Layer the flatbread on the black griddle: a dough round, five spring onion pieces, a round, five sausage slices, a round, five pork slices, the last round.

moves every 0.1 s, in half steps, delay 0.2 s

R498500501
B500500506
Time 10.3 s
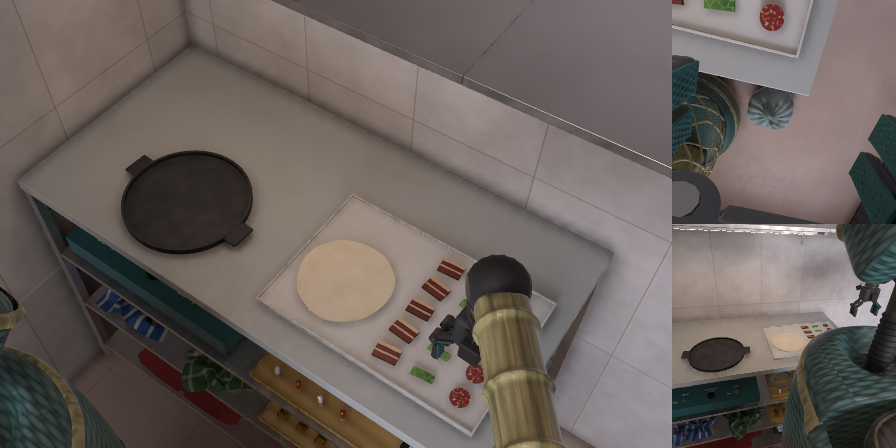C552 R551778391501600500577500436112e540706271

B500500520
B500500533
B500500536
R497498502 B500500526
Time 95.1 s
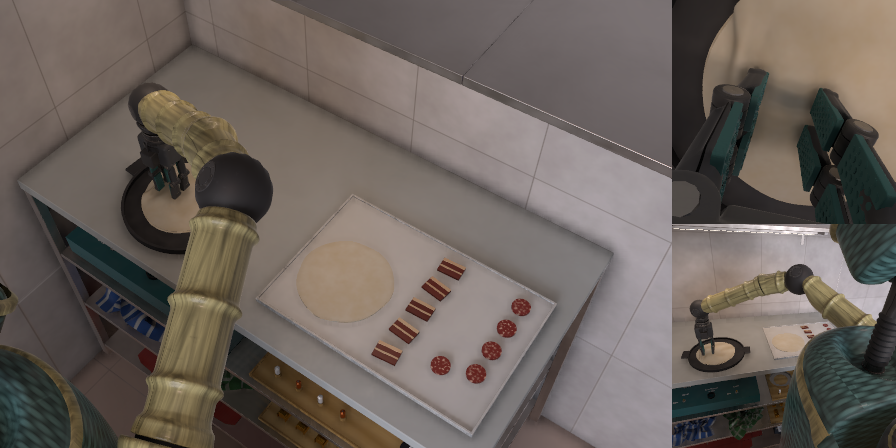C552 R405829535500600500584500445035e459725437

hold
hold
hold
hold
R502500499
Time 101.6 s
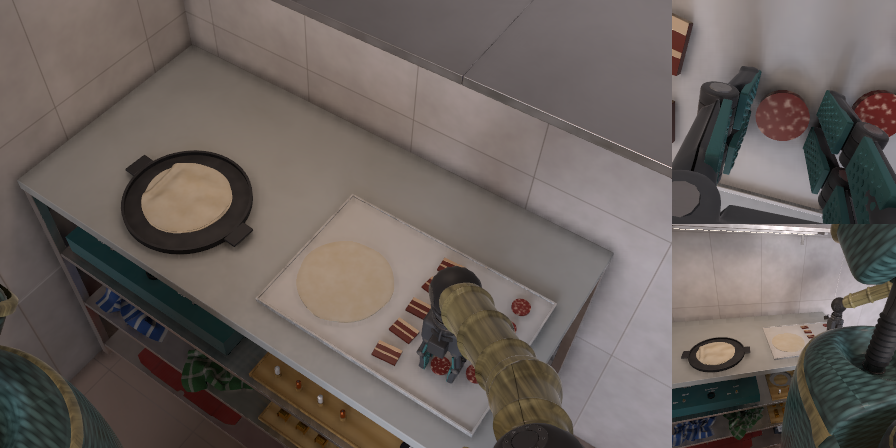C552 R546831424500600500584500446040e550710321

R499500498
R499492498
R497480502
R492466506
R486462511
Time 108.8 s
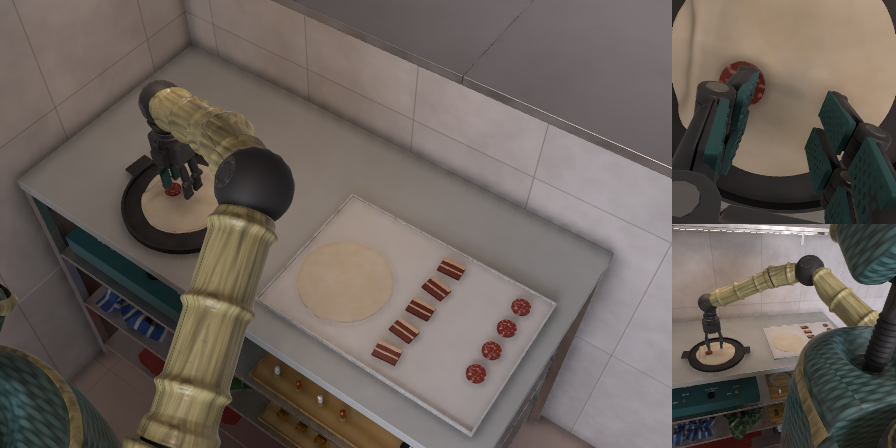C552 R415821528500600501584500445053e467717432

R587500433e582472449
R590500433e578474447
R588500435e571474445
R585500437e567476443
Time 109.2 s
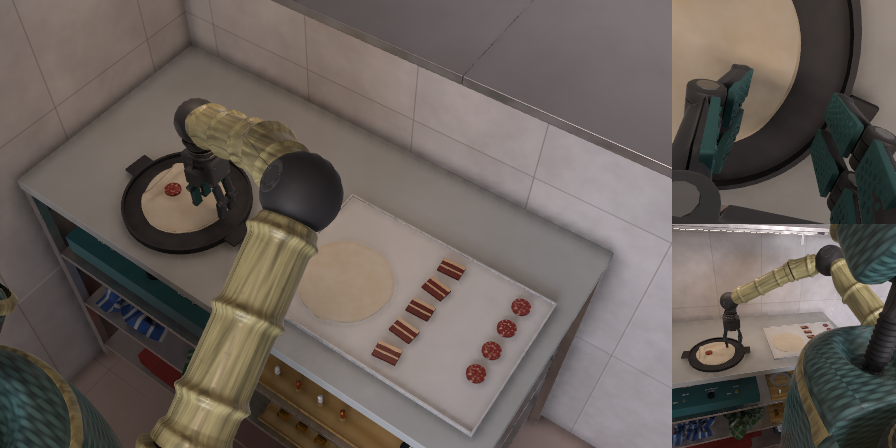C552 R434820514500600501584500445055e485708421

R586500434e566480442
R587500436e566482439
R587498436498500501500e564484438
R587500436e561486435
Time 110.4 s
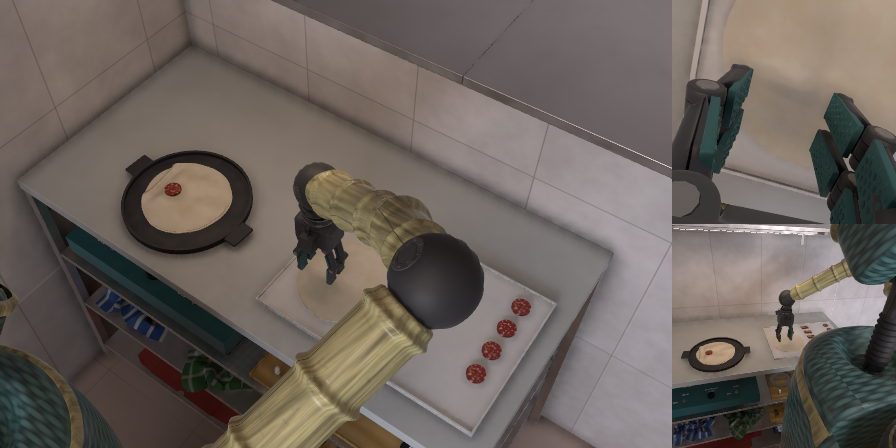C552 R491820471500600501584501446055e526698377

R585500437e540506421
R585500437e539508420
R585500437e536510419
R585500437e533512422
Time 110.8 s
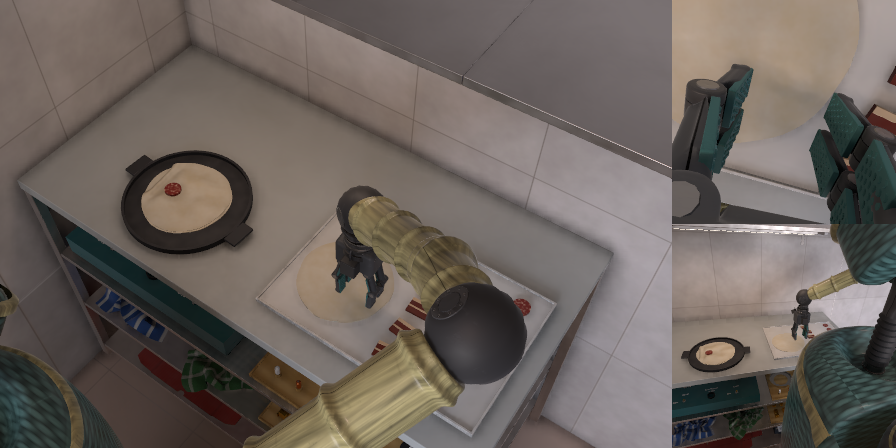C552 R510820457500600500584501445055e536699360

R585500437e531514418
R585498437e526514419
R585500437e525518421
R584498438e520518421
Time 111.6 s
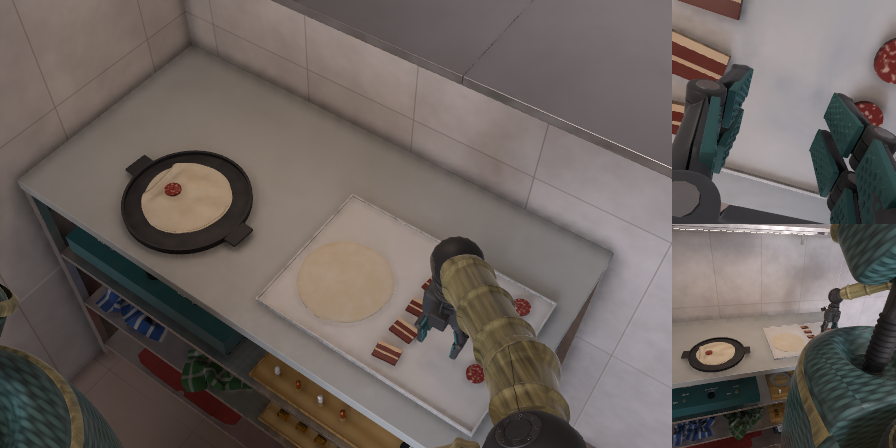C552 R548820429500600500584500445055e549707323

R549520465
R528524481
R510522493
R500512500
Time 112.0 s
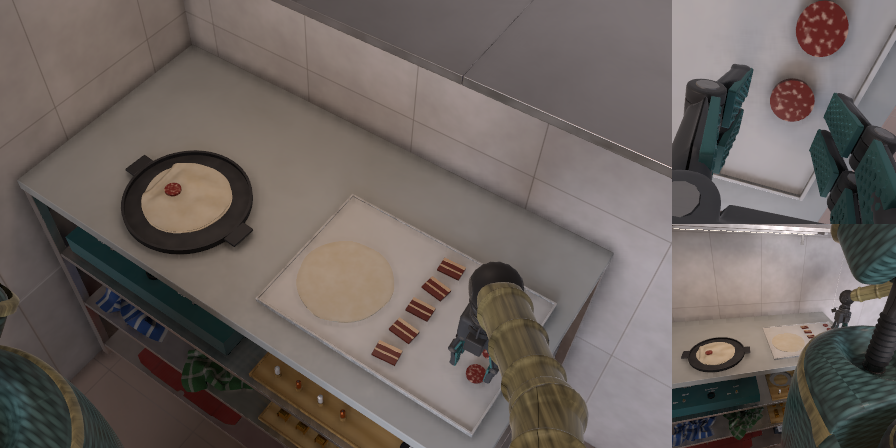C552 R561824419500600500584500445055e551712312

R498504501
hold
hold
hold
hold
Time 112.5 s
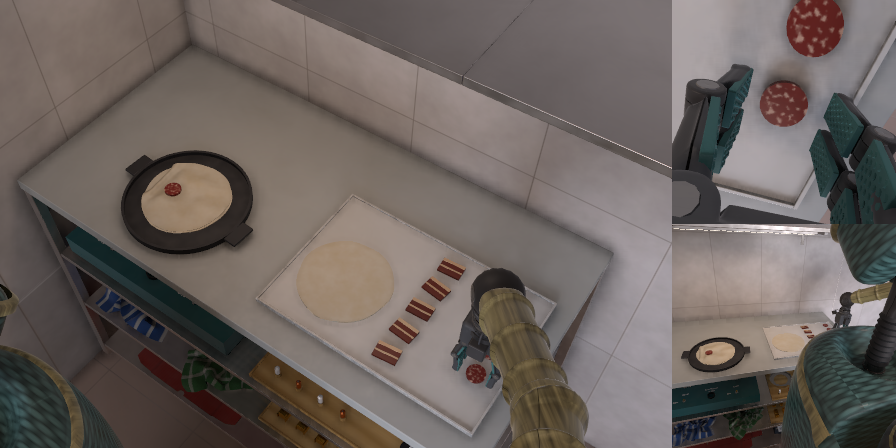C552 R562827419500600500584500445055e552713313

R496498501
hold
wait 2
R501508502
R501518502e507516502
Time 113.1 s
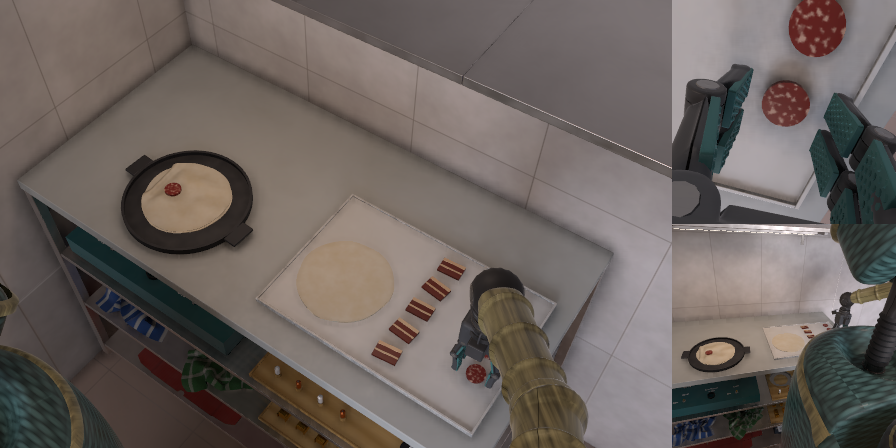C552 R562827419500600500584500445055e552713313

R500524500e507516502
R502520499501500502490e504510505
R500512500e502506503
R498508501
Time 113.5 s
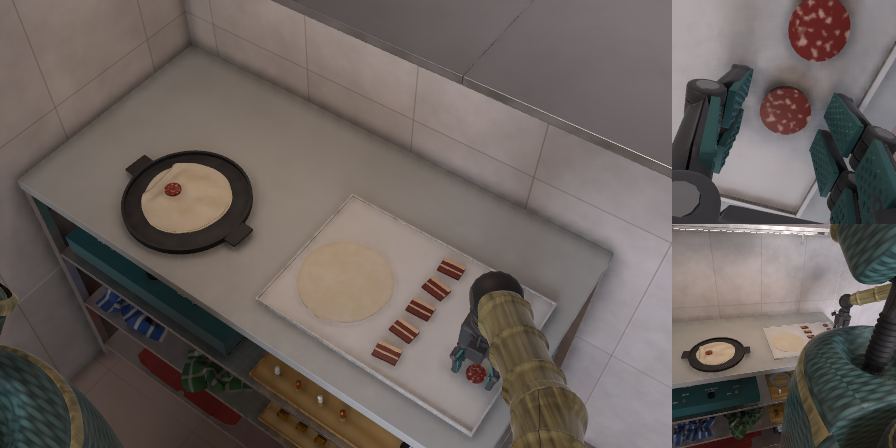C552 R562830419500600500584500445055e553715313

R498506501500498500489
hold
hold
hold
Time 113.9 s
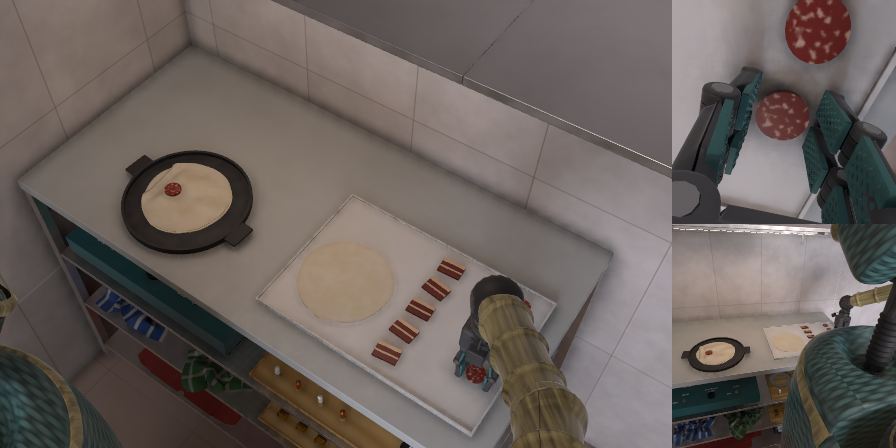C552 R562831419500600500584500446037e553715314

R497504502
R497496502
R497486502500500500500
R494472502
R488464507
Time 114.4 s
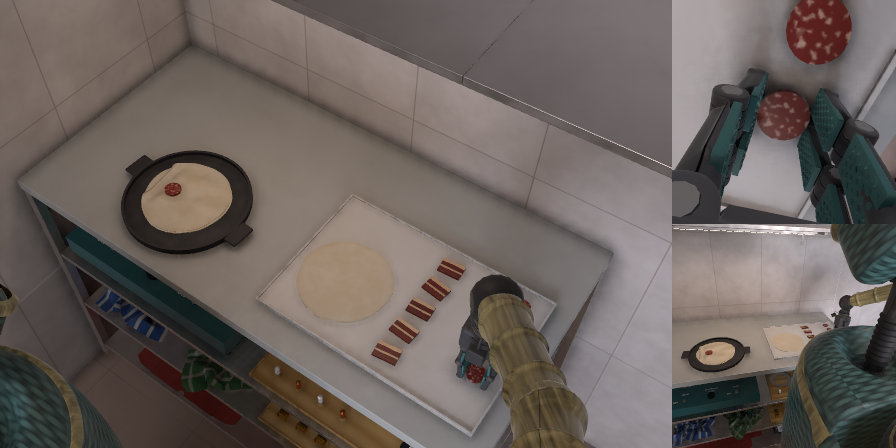C552 R562831419500600500584500446035e553715314

R483464513
R478472517e495490506
R484484512
R492494503
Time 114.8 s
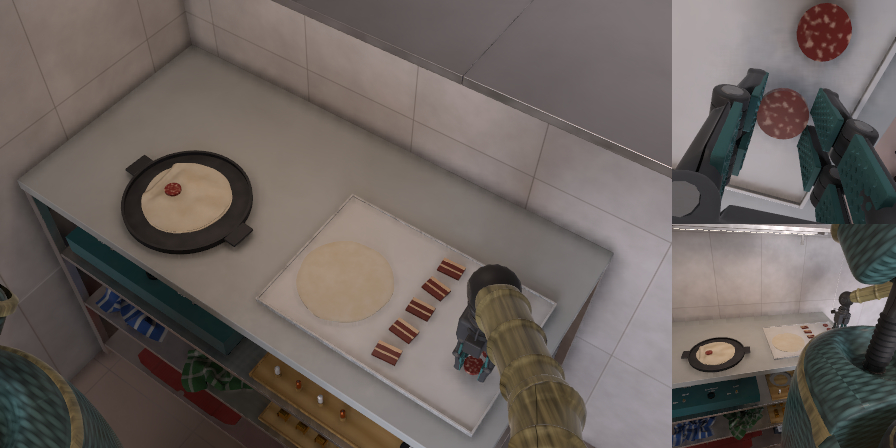C552 R560825421500600500584500446035e551712314

hold
hold
hold
hold
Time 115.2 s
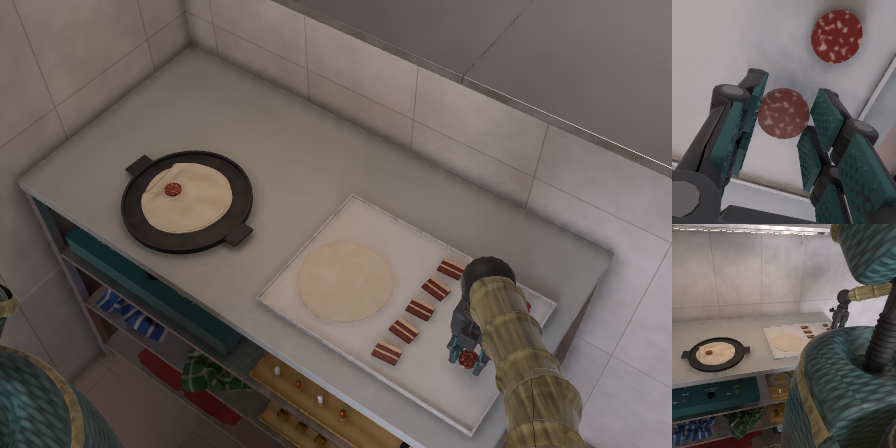C552 R558823422500600500584500446035e551711314

R484498515
R463496531
R441494551e490480556
R423492564e486480571
R417492569e483478579
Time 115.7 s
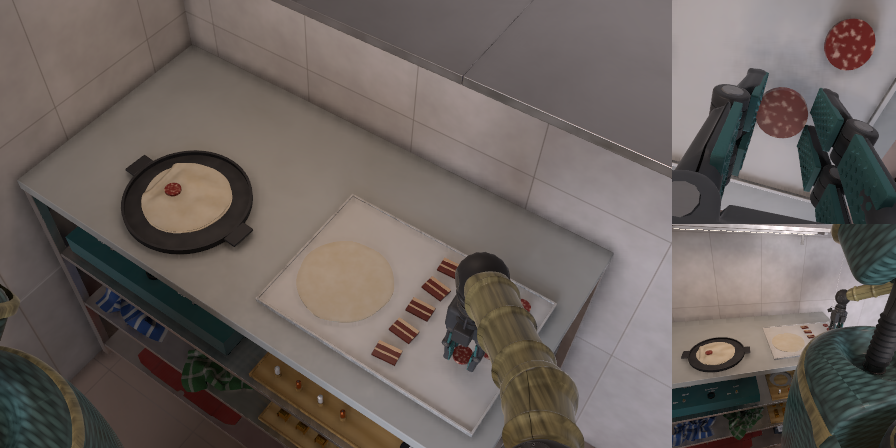C552 R554822425500600500584500446035e550709318

R414492571e478478583
R412494573e475480585
R413494574e471482588
R415496573e470486586
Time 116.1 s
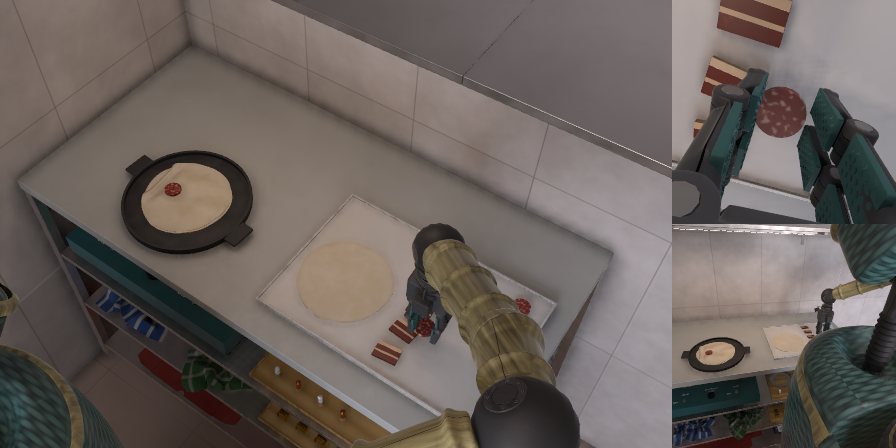C552 R537821440500600500584499446035e546705335

R414498571e467490586
R415498573e463492584
R415498573e460496586
R412498573e458498583
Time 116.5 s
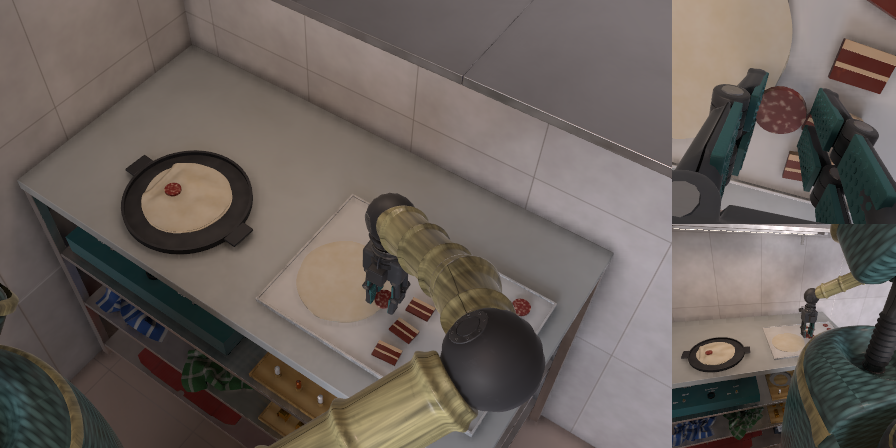C552 R518820456500600500584500446035e539701355

R414500571e455500583
R415500573e452502582
R415498573e451504581
R414500571e448508577
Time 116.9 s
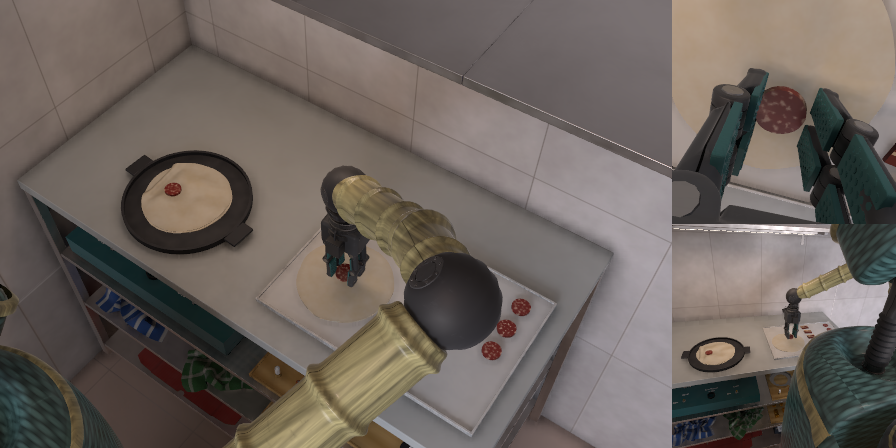C552 R499820472500600500584500446035e530700374

R415500573e444510575
R415500573e442514575
R415500573e440514573
R415498573e438516570
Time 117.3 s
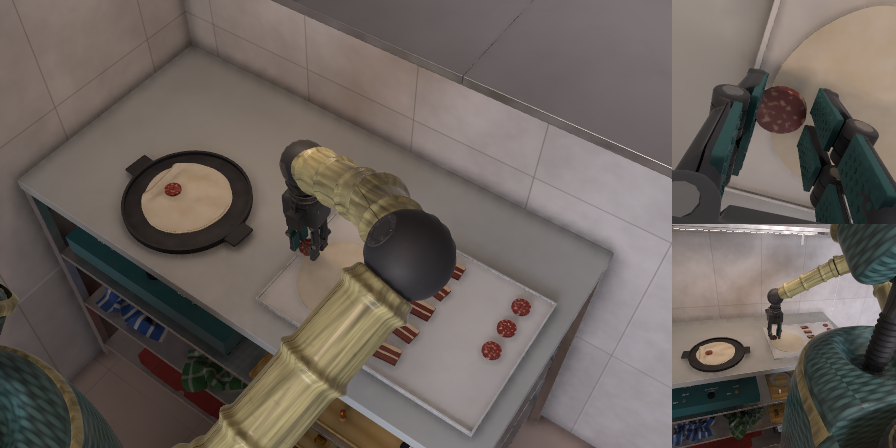C552 R480820488500600500584500446035e518702391

R415500573e437522569
R415500573e434524566
R415500573e432526565
R412500573e428528563
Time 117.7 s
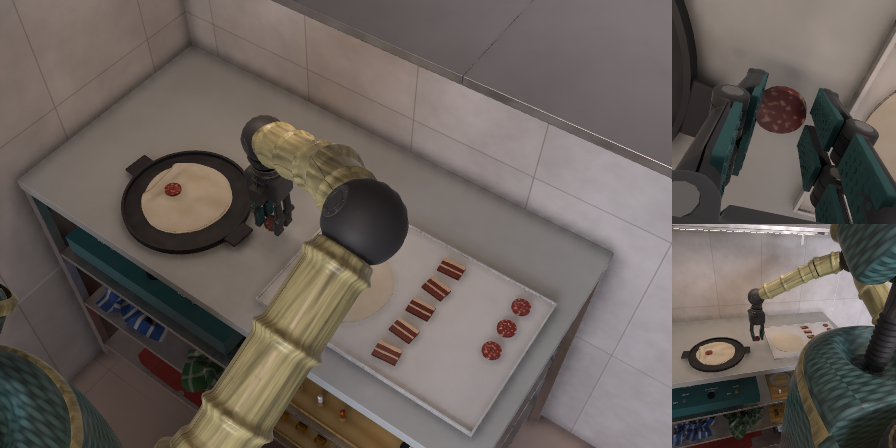C552 R461820504500600500584500446035e504706407

R412500573e425532560
R415500573e424536558
R415500573e421538555
R416504572e417542553
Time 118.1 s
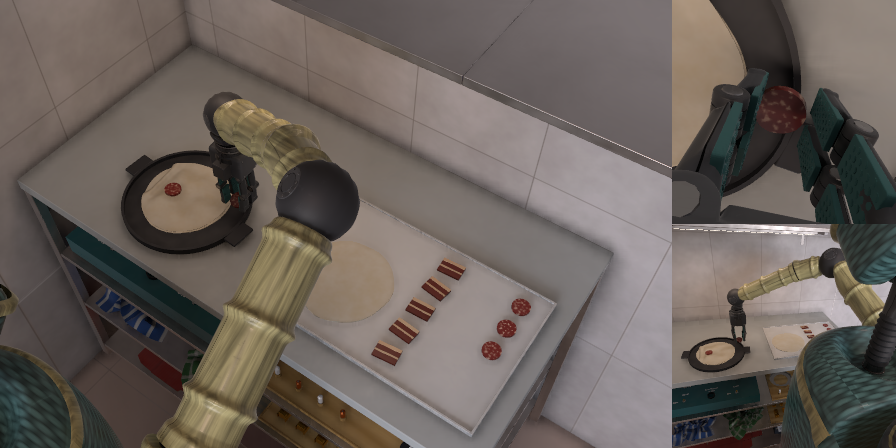C552 R442820521500600500584500446035e488712421

R421512568502500499500e417548549
R436524554e430550541
R455534540e450548531
R479536521
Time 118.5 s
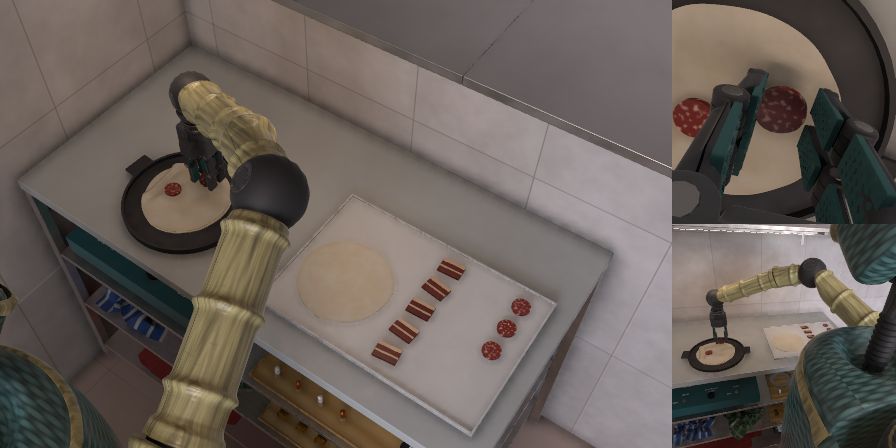C552 R424821536500600499584500446035e470722433

R493530508
R500516500
hold
hold
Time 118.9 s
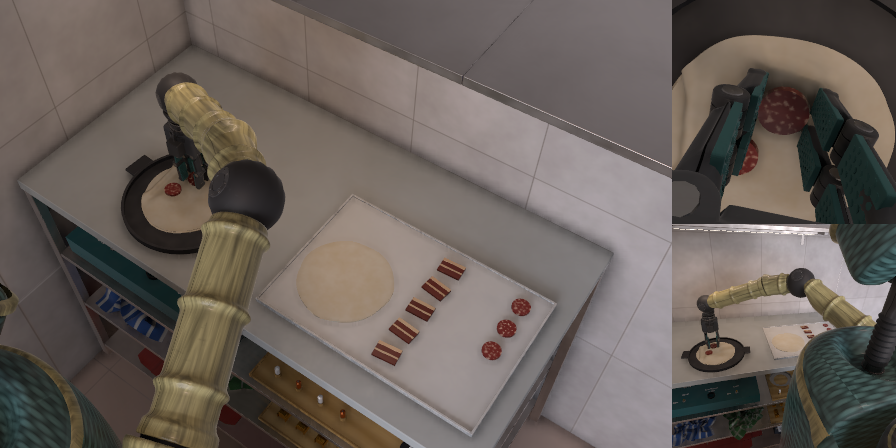C552 R417828542500600500584500446035e463730438

hold
hold
hold
R502502499
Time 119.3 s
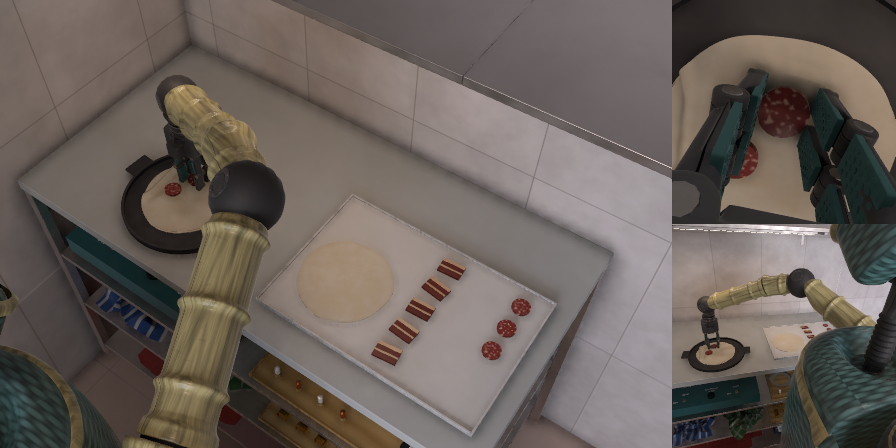C552 R417829542500600500584500446035e463730438

R503502498
hold
hold
hold
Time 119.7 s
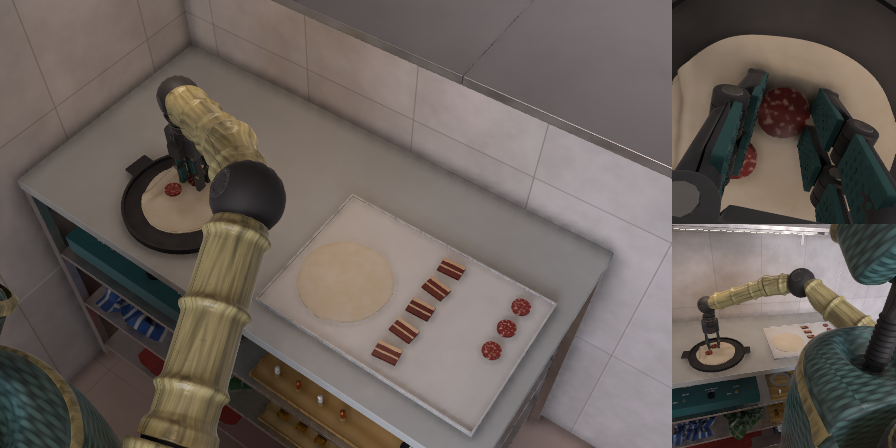C552 R418829541500600500584500446035e463730438

hold
R500502500500500500511
hold
R500500500
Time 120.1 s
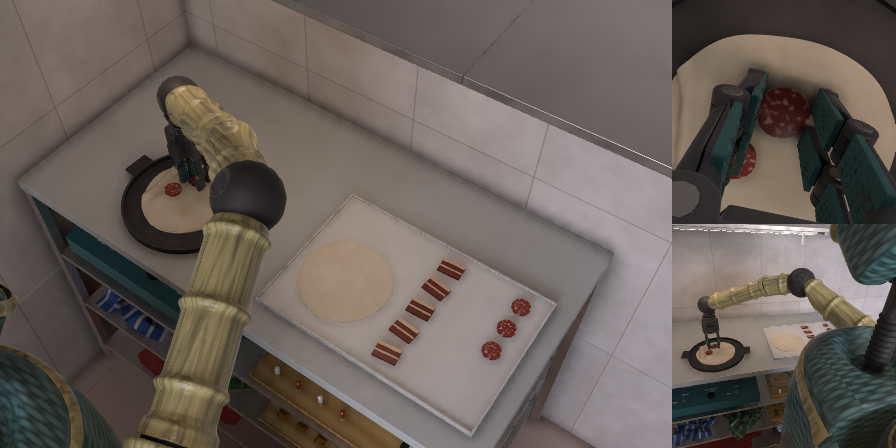C552 R418829541500600500584500446036e463730438

hold
hold
hold
R503480498
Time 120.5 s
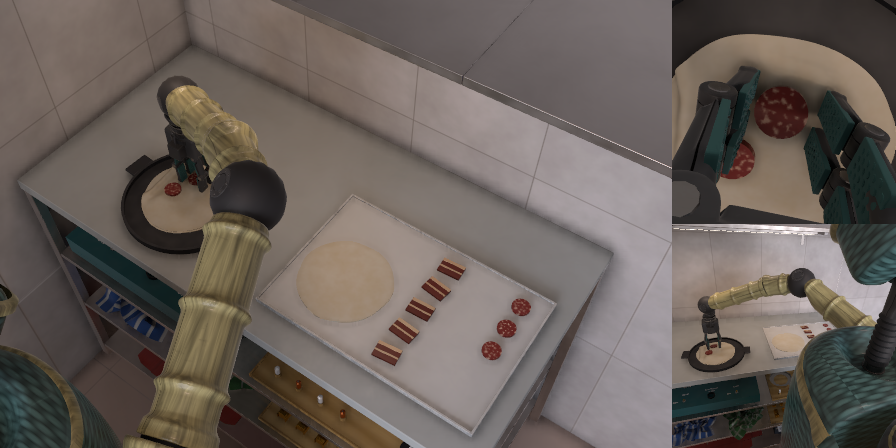C552 R418829541500600500584500446046e463730438

R511460491
R539456472e543458474
R568466450500500500509e572452462
R585480440e583452454
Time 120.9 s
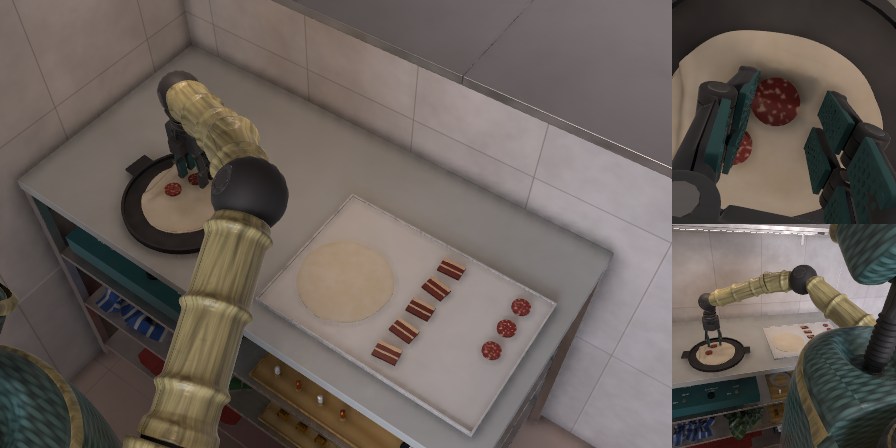C552 R420824540500600500584500446046e464727436

R590490436e583458451
R588498435e581464448
R590500433e578470447
R590500433e576474444
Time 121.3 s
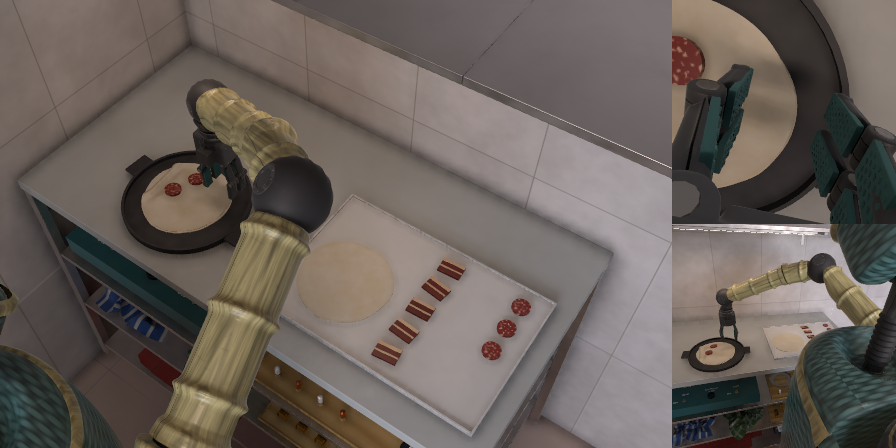C552 R438820527500600501584500446055e481716427

R590498433e572474442
R590498436e569478442
R590498436e568482440
R588502435e565484437
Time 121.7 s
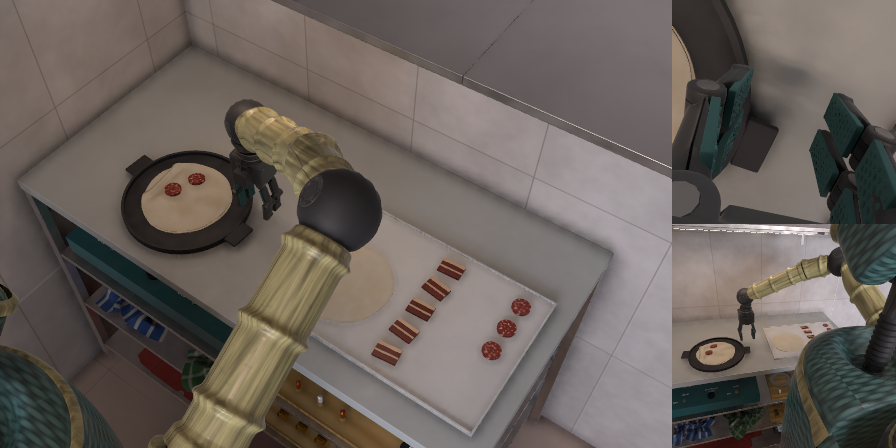C552 R458820513500600501584500446055e498710414

R588500435e562486437
R587498436e560488434
R590500436e557492433
R590500436e555492430
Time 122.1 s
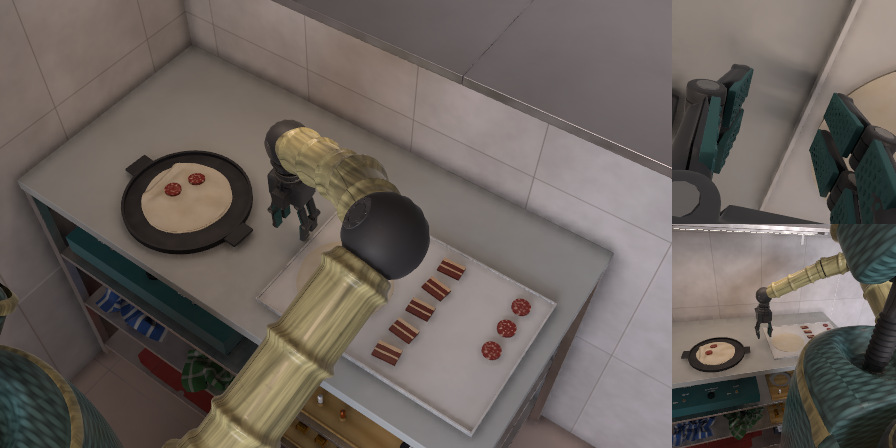C552 R477820498500600501584500446055e512706400

R588498435e552494430
R588500435e551498428
R588500437e548500428
R588500437e545500427
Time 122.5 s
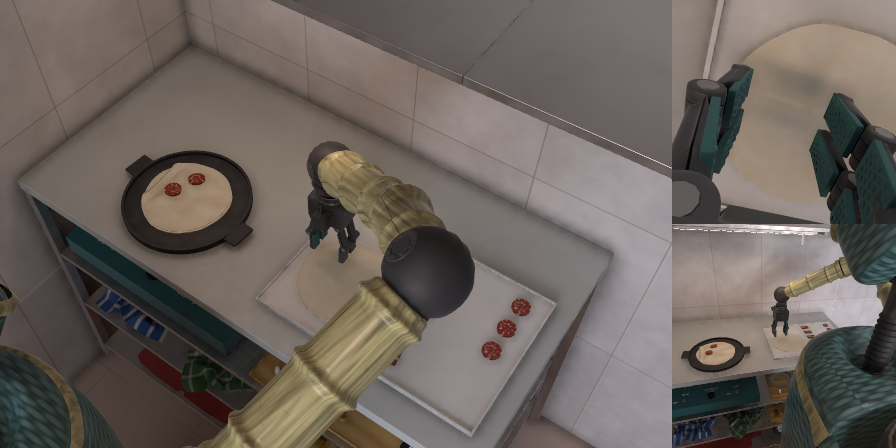C552 R497820484500600501584500446055e525704384

R587500436e542502427
R588500435e541506426
R587498436e538508425
R590500436e536508425
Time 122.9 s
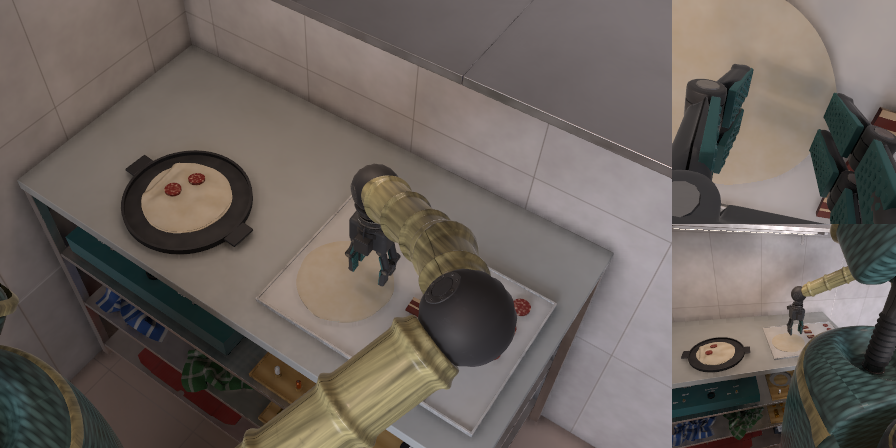C552 R517821470500600501584500446055e535704368

R588500437e531510428
R588500437e530512427
R588498437e527516426
R588500435e525518428
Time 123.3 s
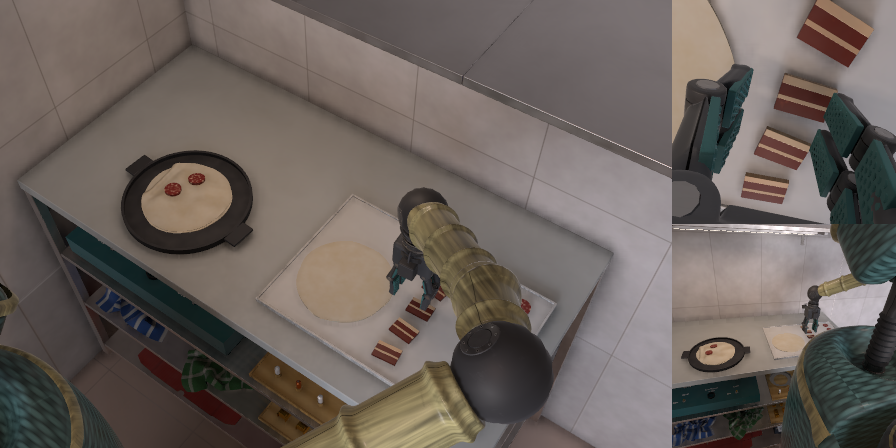C552 R536821456500600500584500446055e543706351

R587500436498500501500
R585500440
R582506442e516520439
R569514449e515524451
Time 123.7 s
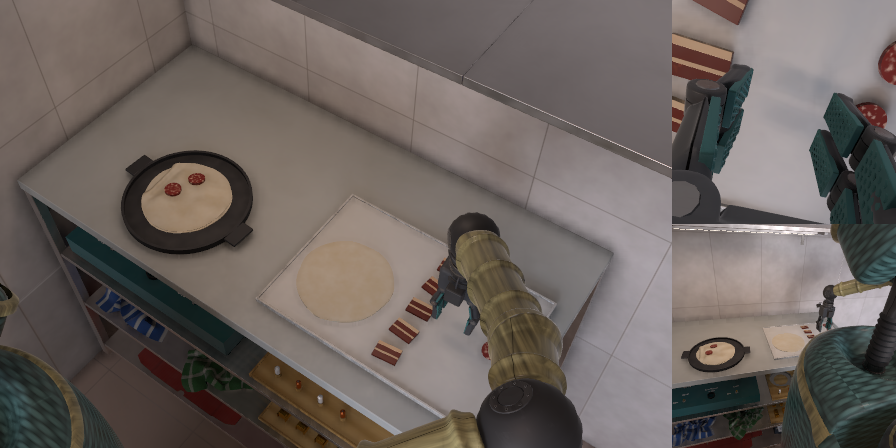C552 R556820441499600500584501446055e549710335

R554522461e512520466
R530524480
R510522493
R500514500
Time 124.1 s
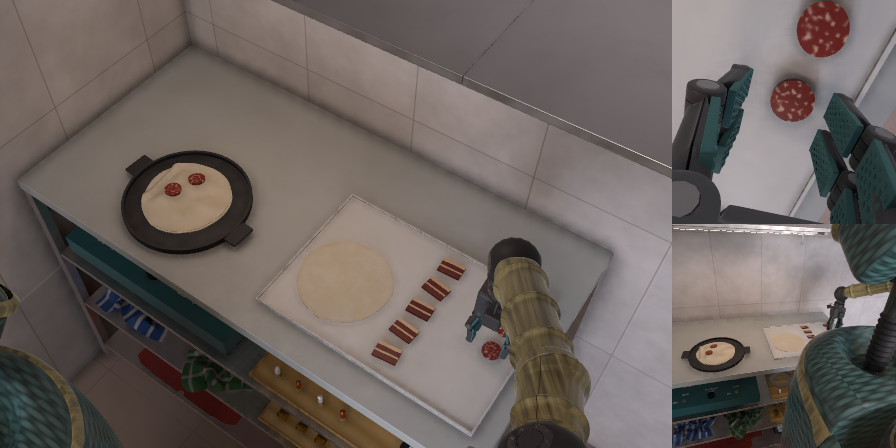C552 R570824431499600500584501446055e552715324

hold
hold
hold
hold
hold
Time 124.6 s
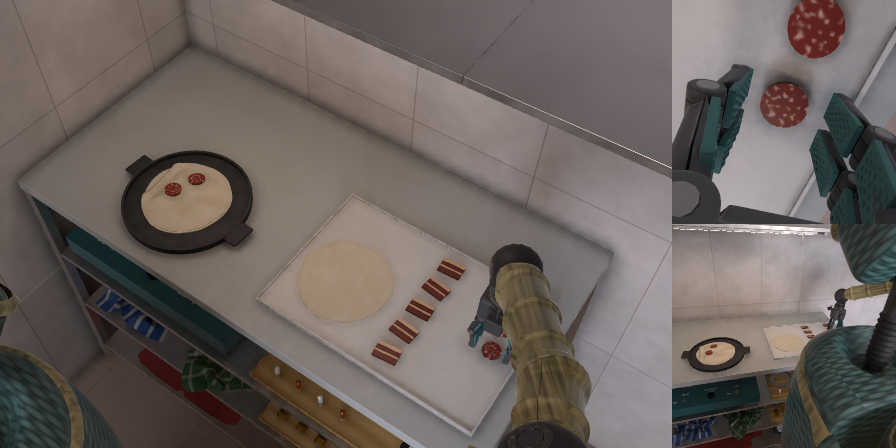C552 R571827431500600500584500446055e553716324

hold
R498498501
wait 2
R497498500
hold
R500504500
R500514500
R502520499
R500522500
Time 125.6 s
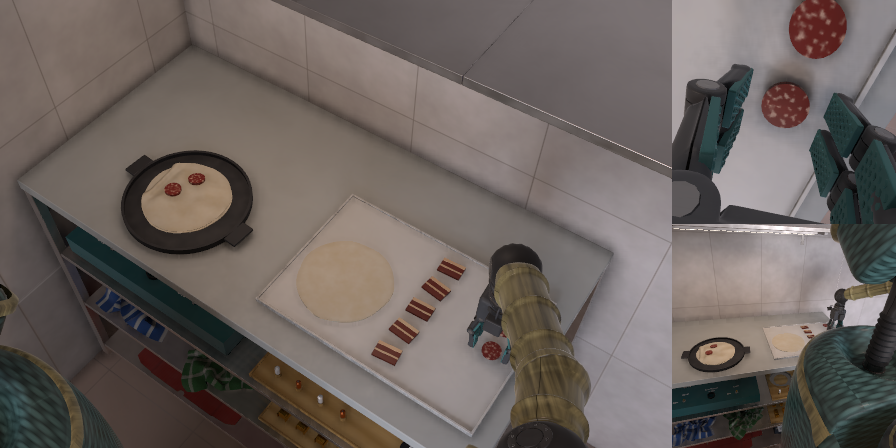C552 R571827431500600500584500446055e553716324

R500518500502500499490
R498510501
R498504501
hold
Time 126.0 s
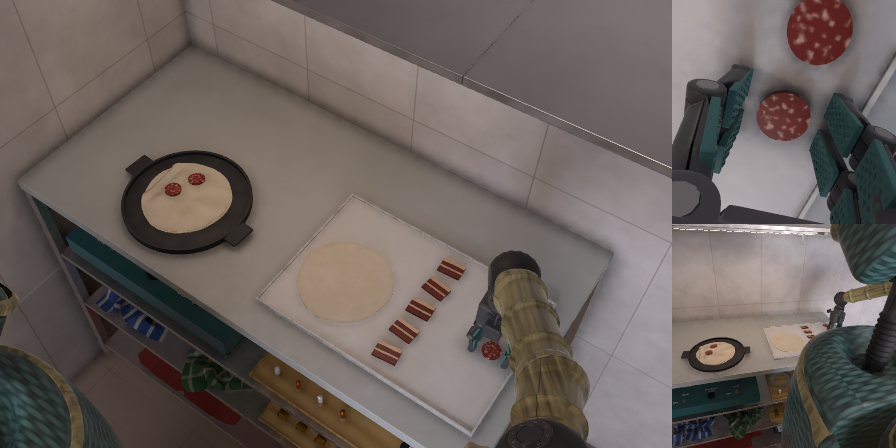C552 R571832431500600500584500446055e553718326

hold
hold
R499504498498500501489
hold
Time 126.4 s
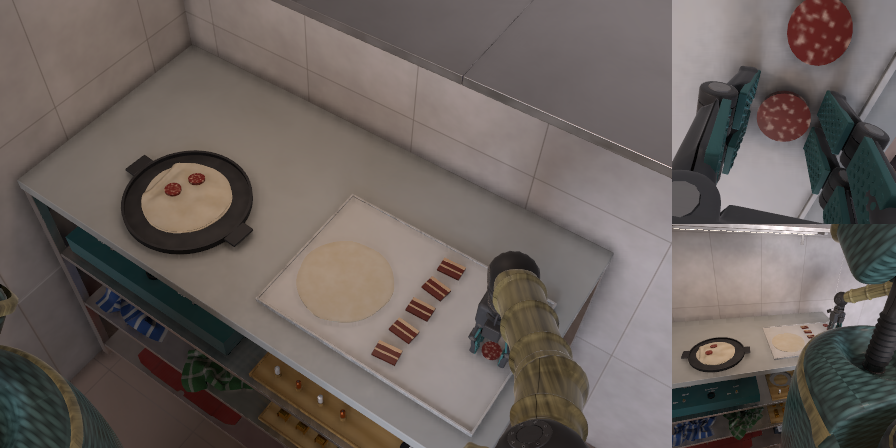C552 R571831431501600500584500446045e553717326

hold
R498504501
R498496501
R498486501e501502492
R494472502
